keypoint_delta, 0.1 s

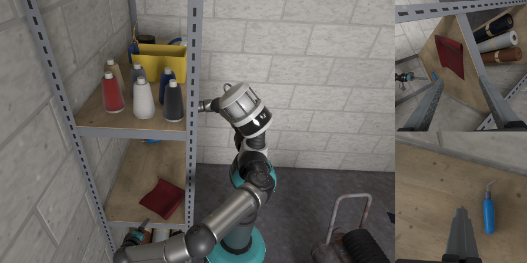R -230 987 1208, -51 86 -6, -15 -2 99, 0. L -184 950 569, 10 59 80, -30 79 -54, 64. Camera 1079, 2 61 80, 100 -4 0

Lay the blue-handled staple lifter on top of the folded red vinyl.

R500500500501500496499500505 L500500500
